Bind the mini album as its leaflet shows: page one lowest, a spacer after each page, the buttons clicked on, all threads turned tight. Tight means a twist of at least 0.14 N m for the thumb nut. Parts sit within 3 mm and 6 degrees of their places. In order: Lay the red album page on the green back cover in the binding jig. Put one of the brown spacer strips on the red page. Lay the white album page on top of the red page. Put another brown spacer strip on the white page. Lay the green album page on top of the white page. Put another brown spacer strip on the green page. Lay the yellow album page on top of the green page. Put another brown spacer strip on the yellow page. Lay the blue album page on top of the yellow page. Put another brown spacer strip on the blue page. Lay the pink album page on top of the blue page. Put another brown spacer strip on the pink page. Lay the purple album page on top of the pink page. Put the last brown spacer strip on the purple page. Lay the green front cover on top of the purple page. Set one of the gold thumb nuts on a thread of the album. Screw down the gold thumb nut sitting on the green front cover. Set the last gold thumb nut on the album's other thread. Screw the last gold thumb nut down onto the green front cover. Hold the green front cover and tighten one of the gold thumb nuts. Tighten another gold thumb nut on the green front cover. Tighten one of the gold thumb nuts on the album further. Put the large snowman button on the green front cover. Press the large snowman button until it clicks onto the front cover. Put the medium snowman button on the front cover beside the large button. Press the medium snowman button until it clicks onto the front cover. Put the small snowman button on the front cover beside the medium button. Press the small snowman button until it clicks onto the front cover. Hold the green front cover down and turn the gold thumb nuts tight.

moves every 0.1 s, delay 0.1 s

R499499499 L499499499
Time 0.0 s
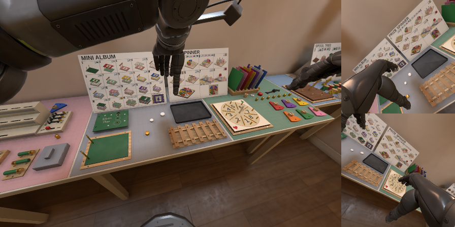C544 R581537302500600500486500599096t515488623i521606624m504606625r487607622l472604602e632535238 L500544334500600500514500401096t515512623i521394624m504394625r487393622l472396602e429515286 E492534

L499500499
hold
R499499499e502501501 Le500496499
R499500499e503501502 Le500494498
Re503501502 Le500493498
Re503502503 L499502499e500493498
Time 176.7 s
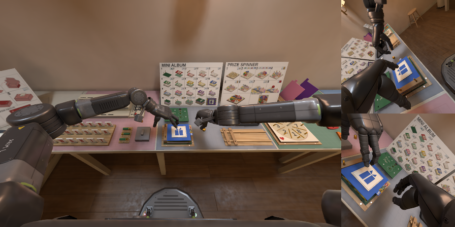C548 R538626339500600500471500596010t515534625i524559625m506560626r490540566l479539560e614544287 L491625339505600500400505500096t515512623i524396625m507394625r490460566l479461559e398569301 E500547

R546483504508480495500e535504455 L499478455500500502500t500489501i500510500m500512500
R545484504508479495500e528505456 L500479455500500502500t500487500i500507499m500512500e492491495
R543485506507480495500e522503461 L499482458499500502500t499488500i500508499m500512500e488489494
R540486506507481494500 L498482461t499487500i500511500m500512500e491486495
R538485506507481495500 L498482463499501501500t500486500i500512500m500512500
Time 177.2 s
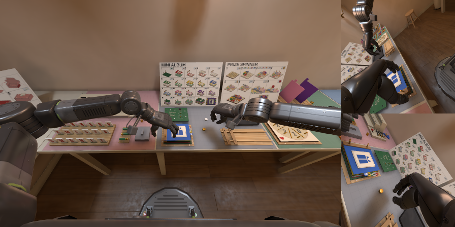C548 R560618343506599514441492581008t515535625i524558625m506559626r490540566l479539560e627546269 L490615319502600500400502500071t515496624i523409625m507410625r490460566l479461559e391563298 E500547

R537487505506482495500e511506473 L498484463499501502500t500488500i500512500m500512500
R538486505507482495500e509511476 L499486470t500490500i500512500m500512500
R539487504507481495500e507510480 L500492484t500491500i500511500m500510500
R540486505507481495500e504507485 Lt500493500i500505500m500505500
R541485506507480494500e503505490 L499500500t500498500i500504500m500503500
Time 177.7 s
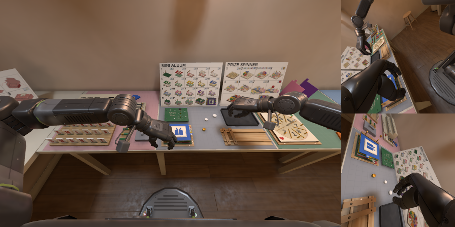C548 R584610347507595530415490552008t515535625i524558625m506559626r490540566l479539560e633549253 L490608303500600500400500501033t515478624i523430626m506430625r490460566l479461559e388558297 E500547

R542484506507479494500 Lt500501500i500501500m500501500
R543484506508478494500 Lt501497499i500504499m500503499r500500499l500500499
R544484506508479495500 Lt500498500i500501500m500501500r500500499l500501500
R544484506508479494500 Lt500496500i500502500m500502500l500500499
R538486506507482495500 Lt500494499i500502500m500502500r500500497l500500498
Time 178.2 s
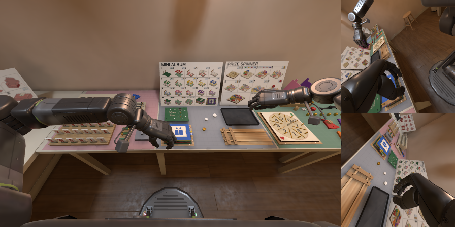C548 R608601351501589546401494515008t515535625i524558625m506559626r490540566l479539560e632550253 L490608303500600500400500501026t515474624i523433625m506433625r490460566l479461559e388557296 E500547

R521492504504489497500 Lt500501500i500499500m500499500r500500501l500500501
R505497501 Lt500502500r500500501
hold
hold
hold
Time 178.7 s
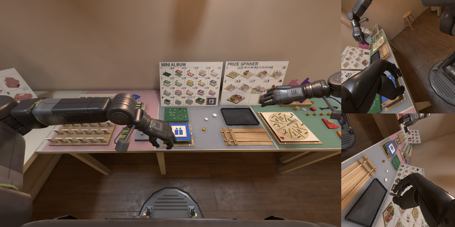C548 R616598353498586550400497501008t515535625i524558625m506559626r490540566l479539560e632549256 L489608302500600500400500501027t515474624i524432625m506432625r490460566l478461560e388557296 E500547

hold
R499499500
hold
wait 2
B501497500
R499499500 B503491500
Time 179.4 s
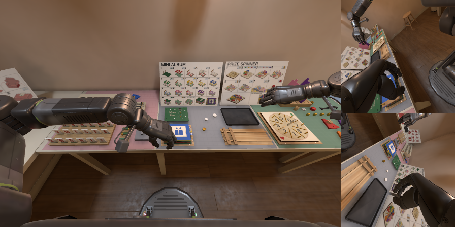C548 R616598353498587550400497501008t515535625i524558625m506559626r490540566l479539560e632549256 L490608303500600500400500501027t515474624i524432625m506432625r490460566l478461560e388557296 E500547

B506484500
B508476501
B511468501
B513462501
R502501500 B515456501
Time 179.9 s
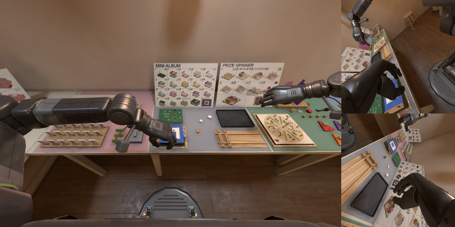C548 R616598353498587550400498501008t515535625i524558625m506559626r490540566l479539560e630549256 L490608303500600500400500501027t515474624i524432625m506432625r490460566l478461560e387557296 E500547

B516451501
B518446501
B519443502
B520441502
B520440501
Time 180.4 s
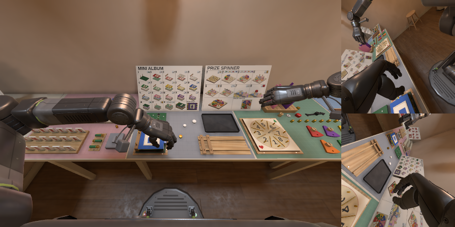C548 R616599353498587550400497501008t515535625i524558625m506559626r490540566l479539560e629549255 L490608303500600500400500501027t515474624i524432625m506432625r490460566l478461560e385557295 E500547

B521440501
B520441502
B520442502
B519445501
B517449501
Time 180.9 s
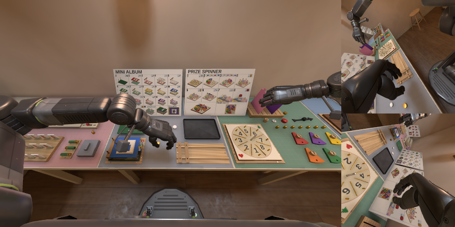C548 R615599353498587550400497501008t515535625i524558625m506559626r490540566l479539560e631549256 L489608302500600500400500501027t515474624i524432625m506432625r490460566l478461560e387557296 E500547

B515454501
B514460501
B512466501
B509473501
B506480501
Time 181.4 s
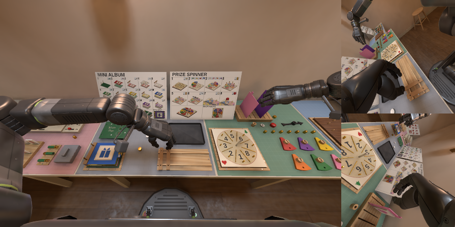C548 R615599353498587550400497501008t515535625i524558625m506559626r490540566l479539560e631549256 L489608302500600500400500501027t515474624i524432625m506432625r490460566l478461560e386557295 E500547

B504488500
hold
hold
R498498502 L498502499 B500500500
R500499517 L500519499
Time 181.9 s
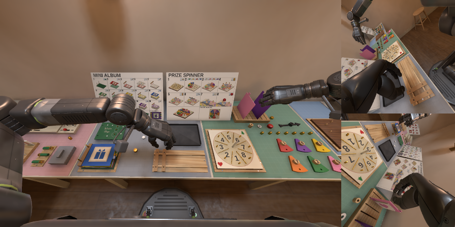C548 R615598353498586550400497501008t515535625i524558625m506559626r490540566l479539560e632549257 L489608303500600500400500501027t515474624i524432625m506432625r490460566l478461560e388558296 E500547

R503501535 L502537499
R502501543 L500546500
R500501543 L498547500
R499506532500501499500 L498546499501501500500
R498510520 L499543498e504521498
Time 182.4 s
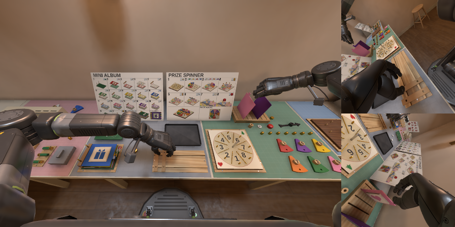C548 R616600371498587550400497501008t515535625i524558625m506559626r490540566l479539560e623550275 L489629302500600499400500501027t515474624i524432625m506432625r490460566l478461560e388568295 E500547

R500507508 L499526497e503511499
Re498505501 L499508498
hold
R499499499
hold
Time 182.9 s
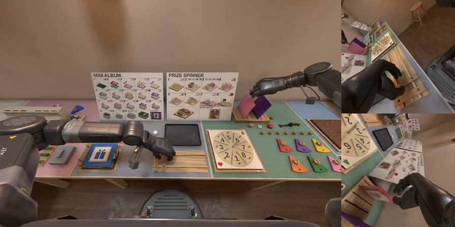C548 R616603375499587550400497502008t515535625i524558625m506559626r490540566l479539560e619553282 L489639302500600500400500502027t515474624i524432625m506432625r490460566l478461560e390574294 E500547

hold
hold
R499498498
R499497498
hold
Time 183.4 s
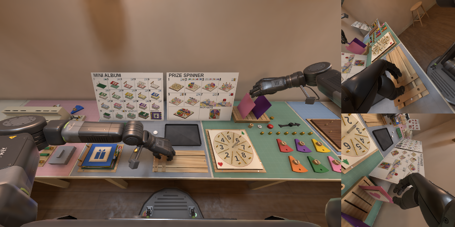C548 R616603375499587550400498502008t515535625i524558625m506559626r490540566l479539560e619553282 L489639302500600500400500502027t515474624i524432625m506432625r490460566l478461560e390574294 E500547

hold
hold
R499504500 L500506500
R499509500 L501512499500500499500
R499512499501499501500 L501512499
R500511499 L500508499
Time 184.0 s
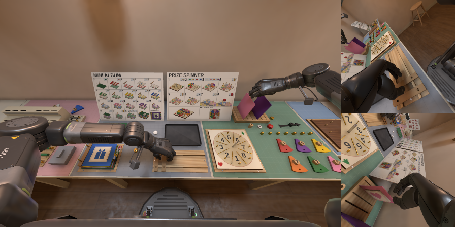C548 R616606376498587550400497502008t515535625i524558625m506559626r490540566l479539560e619555282 L490642302500600500400500502027t515474624i524432625m506432625r490460566l478461560e391576294 E500547

R500510499500500500500 L499507499
R499507499 L499506499
R498506499 L499503499
R498506499 L499501499
R499506499
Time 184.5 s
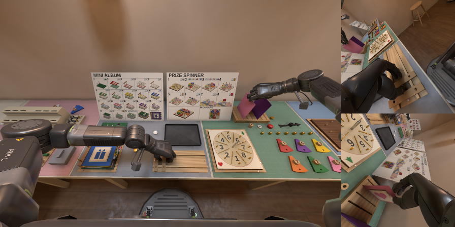C548 R616611376498587550400497501008t515535625i524558625m506559626r490540566l479539560e618557283 L490646302500600500400500502027t515474624i524432625m506432625r490460566l478461560e391578294 E500547

R499506499
hold
hold
hold
Rt500504500i500497500m500496500 Lt500498500i500503500m500502500
Rt500506500i500495500m500494500 Lt500496500i500505500m500505500
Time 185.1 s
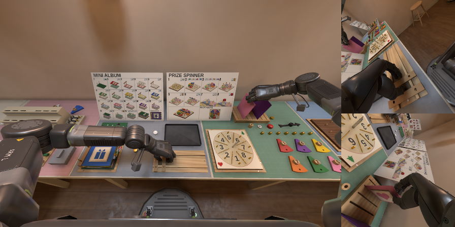C548 R616614376498586550400497501008t515535625i524558625m506559626r490540566l479539560e618558283 L490646302500600500400500502027t515474624i524432625m506432625r490460566l478461560e391578294 E500547

Rt500506500i500495500m500494500
Rt500503499m500498499 Lt500496500i500505500m500505500
R499499499t501508497i499497499m500497498r500500499l500500499 Lt500497500i500503500
Rt501514494i499494497m499494496r500500497l500500497 Lt500497500
Rt502517493i498493496m499492496l501500497 Lt500496499i500502499m500502499l500500499
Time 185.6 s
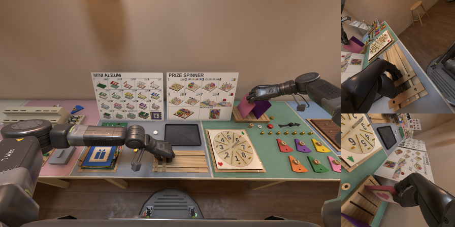C548 R616614376498586550400497501000t515539625i524554626m507554626r490540566l479539560e618558283 L490646302500600500400500502017t515470624i524438626m506438625r490460566l478461560e391578294 E500547

Rr500500497 Lt501490497i499505498m500504498r500500497l501500497
Rt502515494i498492497r500500497l501501498 Lt501486495i499507497m499507497
Rl500500498 Lt501487496i499507498r500500497l501499497
Rr500500497l500500498 Lt501487496i499508498m499507497r500500497l501499497
Rr500500497l500500498 Lr500500497
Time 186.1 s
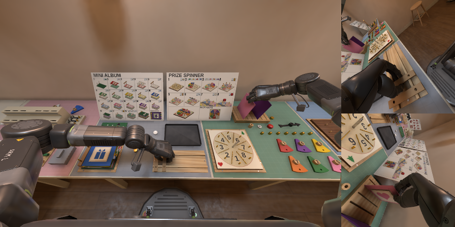C548 R616614376498586550400497501000t515541624i524554625m506553625r490540561l479540555e618558283 L490646302500600500400500502014t515468624i524439625m506439625r490460563l479461556e391578294 E500547

Lr500500497l500500498
Rr500501498l500501498 Lr500500497l500500498
R499496499 L499497499
R499488499 L499488499m500506498r500499497l500499498
R499480499r499501499l500501499 L499478500
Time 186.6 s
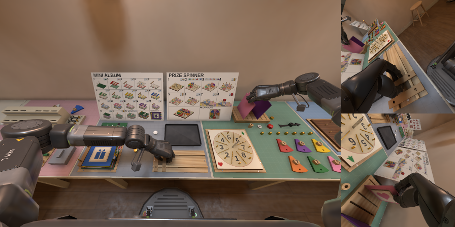C548 R616613376498587550400497501000t515541624i524553625m506553625r491541558l479540553e618557283 L490645302500600500400500502013t515468624i524440625m506439624r491460559l479460553e391577294 E500547

R499476498 L498474502500499500500
R499474498 L496474506500498500500r499499499l500499499
R499463499r500501499l500501499 L491473516500494500500
R499453498 L487472527500491500500
R498451489 L483473534500488500500r500498499e491479497
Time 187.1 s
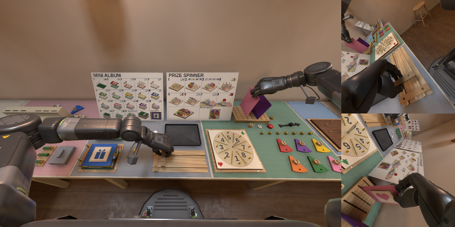C548 R616597376498586550400497501000t515541624i524553625m506553625r490542557l478542551e619551281 L487631307500600500400500495013t515468624i524440625m506439625r490458556l478458551e387569293 E500547

R498457478 L481474538500486500500e491481496
R500474462 L481475539500486500500
R499489450 L481475540500486500500
R496497447497503501500 L482476539500486500500
R491498450493507501500 L481475540500486500500
